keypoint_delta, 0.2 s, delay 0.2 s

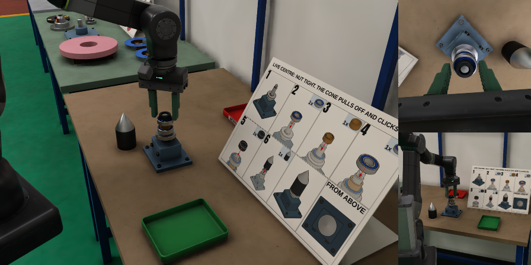R -84 460 863, 0 100 0, -96 0 27, 45. Base. Camera 595, 0 51 86, 100 0 0

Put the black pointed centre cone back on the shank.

R497481502531500497469499503 B500500500
